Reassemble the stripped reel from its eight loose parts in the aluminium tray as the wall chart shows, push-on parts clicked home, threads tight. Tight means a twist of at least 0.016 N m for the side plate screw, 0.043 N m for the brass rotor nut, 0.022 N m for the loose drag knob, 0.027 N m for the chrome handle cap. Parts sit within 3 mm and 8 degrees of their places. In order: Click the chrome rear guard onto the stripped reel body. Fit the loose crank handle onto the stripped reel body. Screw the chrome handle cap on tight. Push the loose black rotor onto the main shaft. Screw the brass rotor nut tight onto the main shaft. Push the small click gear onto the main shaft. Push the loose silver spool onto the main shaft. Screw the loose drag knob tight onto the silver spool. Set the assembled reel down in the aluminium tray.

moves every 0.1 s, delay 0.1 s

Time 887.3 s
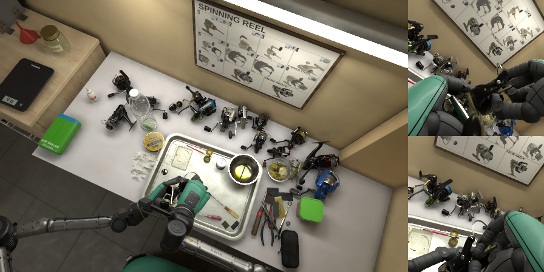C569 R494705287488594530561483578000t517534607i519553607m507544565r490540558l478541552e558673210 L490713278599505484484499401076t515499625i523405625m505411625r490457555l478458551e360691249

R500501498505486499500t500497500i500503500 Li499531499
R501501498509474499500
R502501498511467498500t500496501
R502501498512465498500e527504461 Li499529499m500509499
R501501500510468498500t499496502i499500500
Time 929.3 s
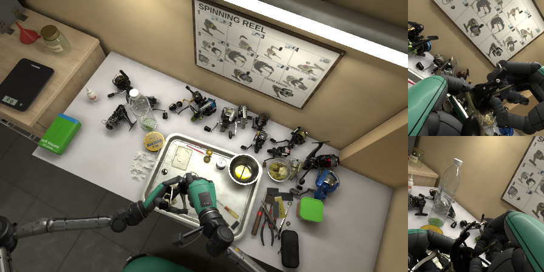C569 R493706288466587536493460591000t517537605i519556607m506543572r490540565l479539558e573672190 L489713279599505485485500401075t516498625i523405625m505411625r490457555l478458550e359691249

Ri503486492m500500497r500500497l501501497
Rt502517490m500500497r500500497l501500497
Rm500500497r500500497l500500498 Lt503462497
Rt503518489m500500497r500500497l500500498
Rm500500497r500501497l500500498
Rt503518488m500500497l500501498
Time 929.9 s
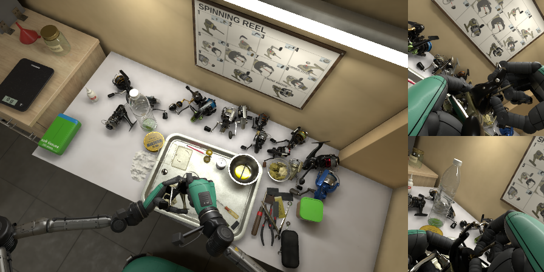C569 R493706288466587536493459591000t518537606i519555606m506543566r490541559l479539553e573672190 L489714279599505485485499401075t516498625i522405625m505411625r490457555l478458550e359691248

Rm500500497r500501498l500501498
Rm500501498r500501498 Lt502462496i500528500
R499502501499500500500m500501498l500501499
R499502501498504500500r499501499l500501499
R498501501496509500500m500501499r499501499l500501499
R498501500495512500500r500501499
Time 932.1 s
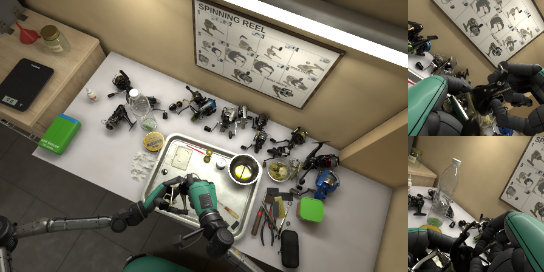C569 R494706287466586537492458590000t517539606i518559608m506544573r490540564l479539559e574673188 L490713279599505485485500401075t513499625i523406625m505411625r490457555l478458551e359692249

R499500503500500500500t501504497i502492496m500500498r500501499l500501499
Rt501510494i502489494m500500497r500500497l501500497
R500500502t502512494i502490494m500500497r500500497l501500497 Lt504462497i499531499
Rm500500497r500500497l501501497
Ri501493497m500500497r500500497l501500497
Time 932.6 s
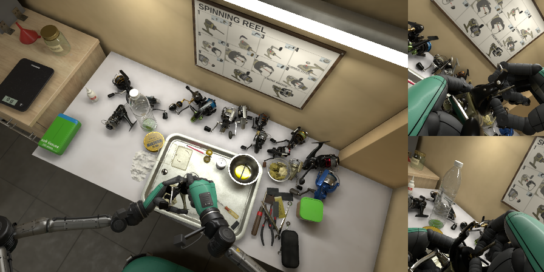C569 R494706288466586537492458590000t518538606i519556606m506544571r490540563l479539557e573673189 L489713279599505485485500401075t514498625i523405625m505411625r490457555l478458551e359692249

R499500501t501512493m500500497r500500497l500500498 Lt504462497i499529500
R499500501499502500500t501513493i501492497m500500497r500500497l500500498
R499500501496509500500m500500497r500501497l500500498
R499500500494518501500t502513492m500500497l500501498e492500514
R499500500492523501500m500500497r500501498
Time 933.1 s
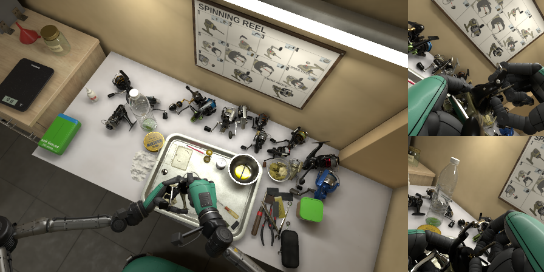C569 R494706288469588537502462593000t517538606i519556606m506544566r490541558l479540553e572673191 L489714279599505485485499401075t515498625i523405625m505411625r490457555l478458551e359691249

R499500500493523501500r500501499l500501499
R499501500495515501500m500501498r500501499l500501499
R499501501498507500500r499501499l500501499
Rm500501499r499501499l500501499
Ri501493497r500501499
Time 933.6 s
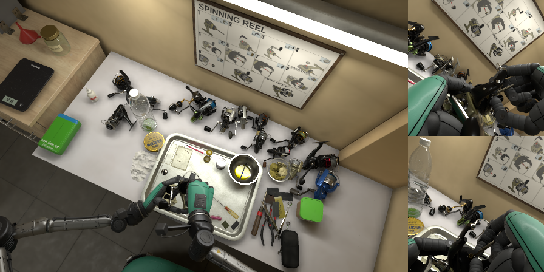C569 R494706287476590536523469592000t517538606i519555606m506545563r490542556l478541551e569673197 L489713279599505485485499401075t515498625i523405625m505411625r490457555l478458551e359691248

Rt503513491r500501499
R499500500t502507496i501496499
R499500499t500500501i500499500r500499500
R499499497500502500500t500499500i500501500
R499499497499505500500t500498500i500502500
R498499498498509501500t500498500i500502500 Li499531499
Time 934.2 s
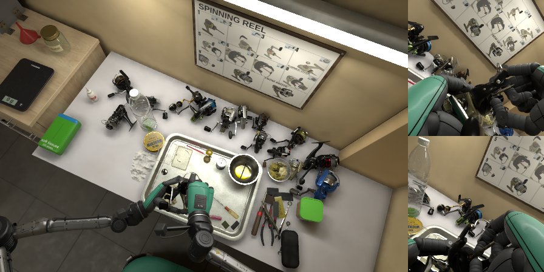C569 R494706287477590536525469592000t516537606i519557607m506545563r490541556l478542551e569673197 L490713278599505485485500401075t514499625i523405625m505411625r490457555l478458551e359691248

R497499499496514501500
R497500500494518501500t501498501e484495522
R497500500493519501500t501497501 Li498529500
R497500501494516500500
R498500501496509500500t501497501
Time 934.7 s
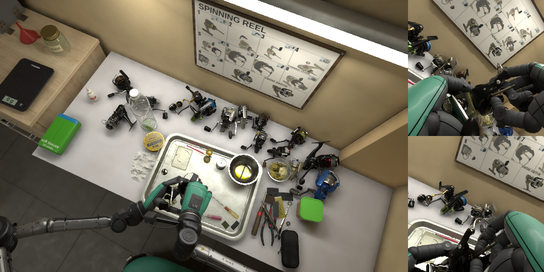C569 R493706286484593533549479584000t516536605i519558607m506545563r490541556l478542551e562671206 L490713278599505484484500401075t514499625i523405625m505411625r490457555l478458551e360691248

R499501501498504500500t501503501i499501501m500499512r500499510l501497509 Lt505462496i499531499
R499501501499501501500
R499501502
R500501503499500500500t501499500i500498499m500500502l500500502 Li499528500
Rt501503498i501494497m500500498r500500498l500501498
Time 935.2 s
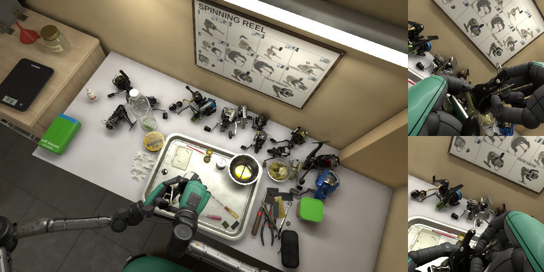C569 R493706287484594531552481584000t517538605i518559607m506544574r490540566l479539560e561671207 L490714279599505485485499401075t515498625i523405625m505411625r490457555l478458551e360691249

Rt502507496i502491495m500500497r500500497l501500497
Rt502509496i502492496m500500497r500500497l501500497
Ri501492497m500500497r500500497l501501497
Rt502507497i500495499m500500497r500500497l501500497
Rt502505498i500498500m500500497r500500497l500500498
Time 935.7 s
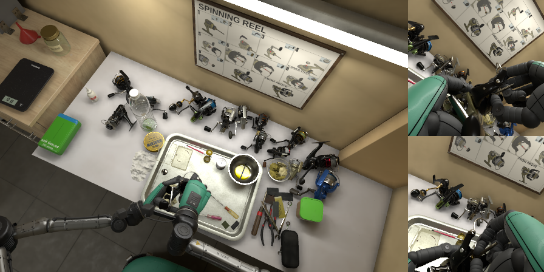C569 R493706287484594530552482584000t516537605i519556606m507544569r490540561l479540555e561671207 L489714279599505485485499401075t516498625i522405625m505411625r490457555l478458551e360691249

Ri500499500m500500497r500501498l500501498
Rt502503498i500500501l500501500
Rm500500501r500501501 Lt502462497
Rl500500501
Rl500500501
Rm500500501l500500501
Rt501504499i500498499
Rt501505499i500497499
Rt502505499i501496499m500500499l500500499
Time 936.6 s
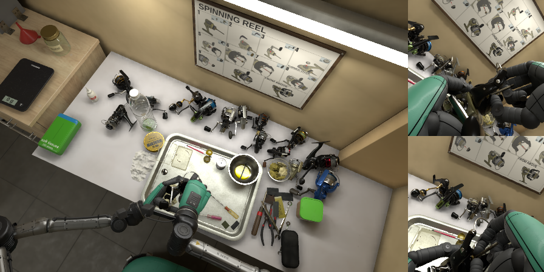C569 R493706287484594530552482584000t517537605i519557607m507544569r490541561l479540555e561671207 L490713279599505485485499401075t515498625i522405625m505411625r490457555l478458551e360691249

Rt502506498i501496498r499500499
Rt502507498i501495498m500501498
Rt502507497r500500498
R500501501500501500500t502505498i500498500r500500499
Rt502503499i500499500m500499502r500500501l501500501
R500501502500502500500m500499503r500500502l501500502
Rr500500503 Lt502462496
R500501502500502500500t502504499i500499500m500500502
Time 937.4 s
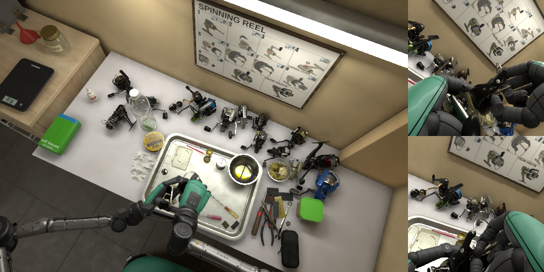C569 R493706287484594530553482583000t517537605i519556607m507543569r490541561l479540555e560671208 L489714279599505485485499401075t515498625i522405625m505411625r490457555l478458551e360691249

hold
R501501502499502500500t502505498i500498499
R501501502499502500500t502506498i500497499
R500501502499505500500i500496498m500500499r500500499
R500501502499507500500t502507497i501496498
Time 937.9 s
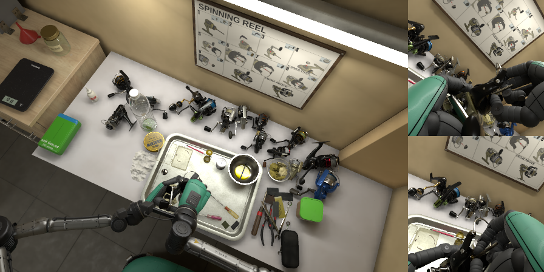C569 R493706287485594529555483582000t517537605i519556607m507543570r490541562l479540556e559671209 L490714279599505485485499401075t515498625i522404625m505411625r490457555l478458551e360691249

R500501501499506500500t502508497i501496498
R501501501499504500500i501495498l500500499
Rm500500499r500500499
hold
Rt503507497i500498499 Lt501463496i500529500m500510500
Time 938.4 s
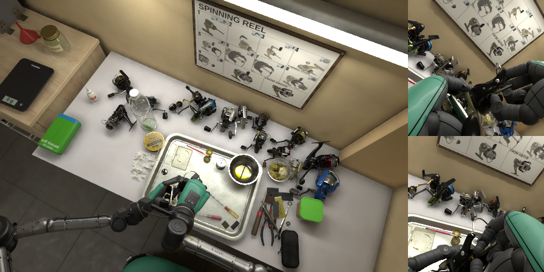C569 R493706287486595529560485578000t516537605i519556607m507543568r490541561l479540555e558671210 L490714279599505485485499401075t515498625i522404625m505410625r490457555l478458551e360691249

Rt503504498i500500501m500500501r500500501
Rl500500501
Ri500499500
Rt502505499i500498499
Rt502506498i500497498
hold
Rt502507498i501496498
hold
Rt502508497i501496498m500500499r500500499l501500499
Rt503509496i501495497
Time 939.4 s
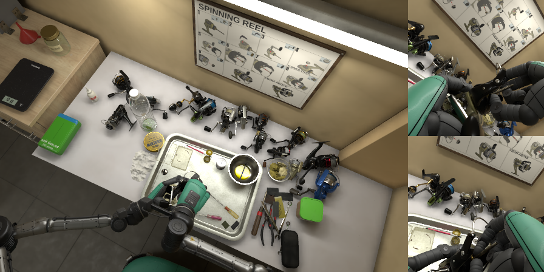C569 R493706287486595529560485578000t517537605i519556607m507543569r490541561l479540556e558671210 L490714279599505485485499401075t514497625i522404625m505410625r490457555l478458551e360691249

R500501502500502499500
R500501502499505500500t503510496i501494497
R500501502498507500500r500500499
R500501502498508500500m500501499
R500501502499506499500l500500499
Rt502508497i500497499
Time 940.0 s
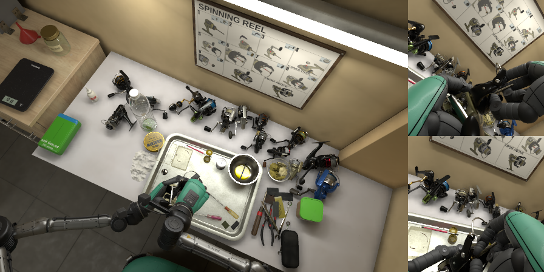C569 R493706287489596527566487574000t517537605i519555606m507544568r490541560l479540555e555671213 L489714279599505485485499401075t514497625i522404625m505410625r490457555l478458551e360691249

R501501501500502500500t502505499i499500501m500500501r500500501l500500501
Rm500499502
Rt503505498r500500502
Ri500499499l500500501
R500501502t503506498i500498499
Rt503506498i501497498
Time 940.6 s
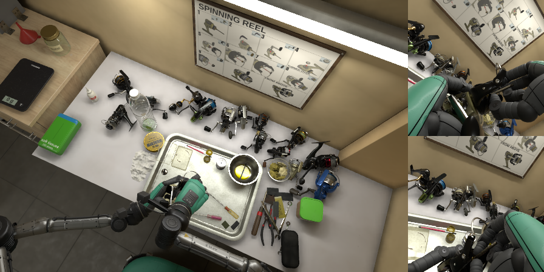C569 R493706287489596527568487573000t516537605i519557607m507543569r490541562l478540556e555671213 L489714279599505485485499401075t514497625i522404625m505410625r490457555l478458551e360691249

Rt503507497
Ri501496498r500500499
Rt503508497l501500499
Ri500495498m500500499
Rt503509496
Rt503510496i501494497r500500499
Rl500500499
Rt504511495i502493496m499501499
hold
Rt504512494i501492496r499501499
Rt503511495i500494497m500500499
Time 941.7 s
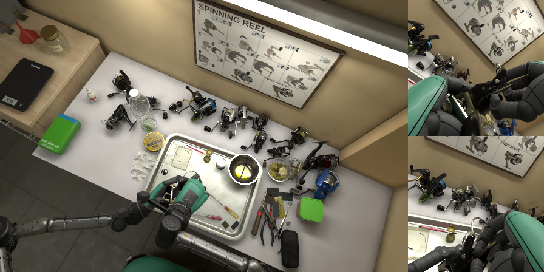C569 R493706287489596527568487573000t517537605i520556606m506544568r490541560l479540555e554671213 L489714279599505485485499401075t514497625i522404625m505410625r490457555l478458551e360691249

Rt503508497i499498500m501500500
Rt503505498i500501501m500500501r500500501l500500501
Rm500500502r500499502
Rm500500502l501500502
Ri500499500
Ri500498499
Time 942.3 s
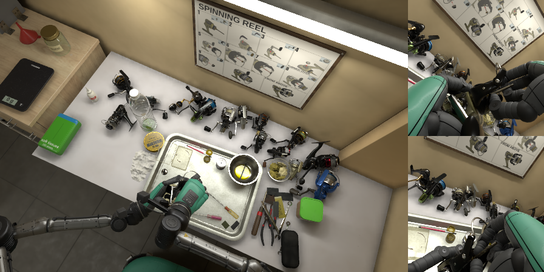C569 R493706287489596527568487573000t516537605i519557607m507544569r490541562l479540556e554671213 L489714279599505485485499401075t514497625i522404625m505410625r490457555l478458551e360691249

Rt503506498i500497499
Rt503507498i500496499
Ri501496498l500500499
Rt504508497i501496498r500500499
Ri501495498m500500499
Rt504509496i501495497
Rt504510496i501494497
R500501502501500500500l500500499
R500501502501499500500t504511495i501493497m500500499r500501499
R500501503501497499500t504512494i501493496e502497499
R500501503501496499500i501492496
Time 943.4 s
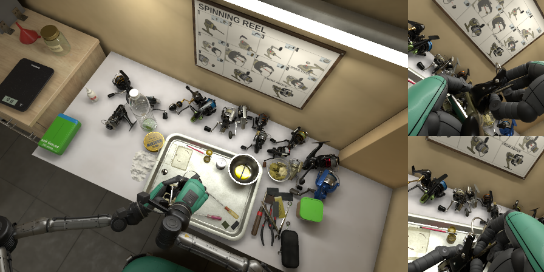C569 R493706288489595528566486574000t517537605i519556607m507544568r490541560l478540555e555671213 L489714279599505485485499401075t514497625i522404625m505410625r490457555l478458551e360691249

Rt504513494m500500499r500500499
Ri501493497l501501499
Rt504510496i501496499
Rt503507497i500499500m500500501l501500500
Rt503505498i500501501m500500502r500500501l500499501
Rr500499502l500499502
Rm500500502r500499502
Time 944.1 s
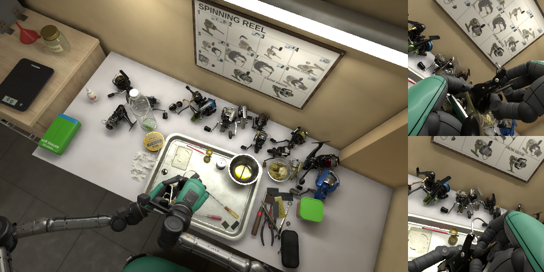C569 R493706288488595528564486576000t517537605i519556607m507544569r490541561l478540555e556670212 L489714279599505485485499401075t515497625i522404625m505410625r490457555l478458551e359691249

Rr500500502
Ri500498499
Rt503506498
Ri501497499
Rt503507497i501496498r500500499
Rt503508497m500500499
Ri500496498
Rt503509497i500495498r500500499l500500499 Lt500464496i501529500m499511499
Rt503510496
Ri501494497m500500499
R500500501t503507497i501496498
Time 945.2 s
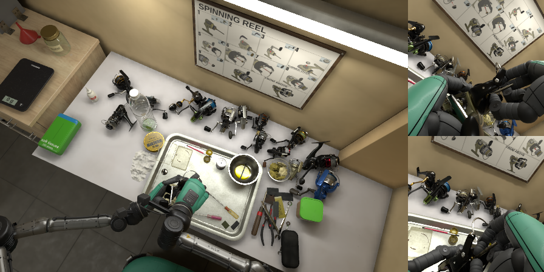C569 R493706288488595528564486576000t516537605i519556607m507544569r490541561l478540555e556670212 L489714279599505485485499401075t514497625i522404625m504410625r490457555l478458551e359691249

R500500500501500500500t501502499i500499499m500500501
R500499498502499500500t500499500i500501500m500500501
R500499497502498499500t500498500i500502500 Li501530500
R499499497 Li500533499
R499499498501499499500
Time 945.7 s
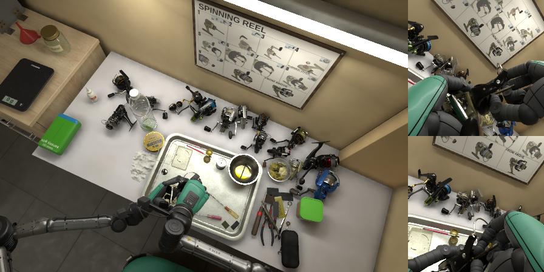C569 R493706287488595530562484577000t516535604i519557607m507544569r490541561l478540555e557671211 L490713279599505484484499401075t512498625i524405625m505411625r490457555l478458551e359691249

hold
R500500499t501499501 Lt504462496i499530499m499510500
hold
hold
hold
R499500500501493498500t501499502
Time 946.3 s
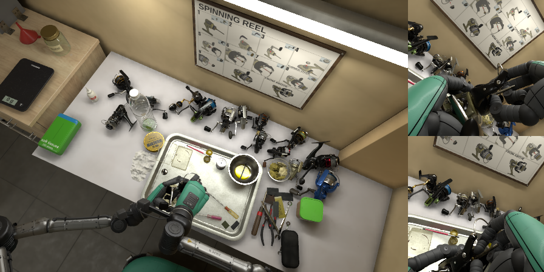C569 R493706286488595530562483577000t516535604i519558607m507544569r490541561l478540555e557671211 L490713278599505484484500401075t512498625i524406625m505411625r490457555l478458551e359692249

R498499500503486496500t501498502m500500499 Lt505462497
R498499500503482495500
R498499499503483496500
R498501500502489497500t499497501
R499501501501495499500t500500502i500498501m499499506r500499505l501499505
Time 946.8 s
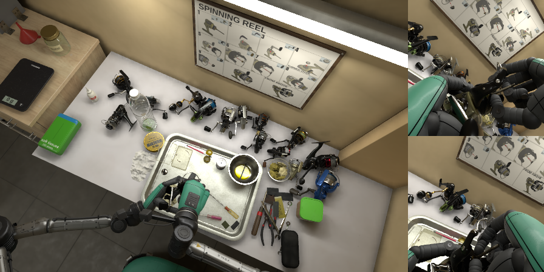C569 R493705287487594531540476588000t518536605i519558607m507544568r490541561l478540555e562671206 L490713278599505485485500401075t515498625i524406625m505411625r490457555l478458551e359692248

R499501501t500502502i500496501
R499501502
Rt500498500i500499499m500501502e498496502 Lt503462496i498528500
R499502502499500500500t500501499i500497497m500501500r500500499l500501499
Rt500505497i501493495m500501498r500500497l500500498
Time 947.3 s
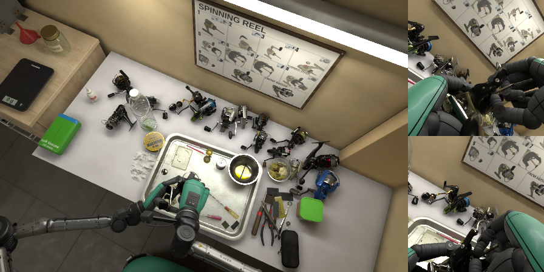C569 R492705287486594531539476589000t518536605i519556608m506543573r490540566l479539560e562670206 L489713279599505485485499401075t515498625i523405625m505411625r490457555l478458551e359692248

R499501501t501509496i502490495m500500497l501500497
Ri502491495m500500497r500500497l501500497 Li499530500
Rt501506498i501494498m500500497r500500497
Rt501505498i501495498m500500497r500500497l500500498
Ri500495498m500500497l500500498
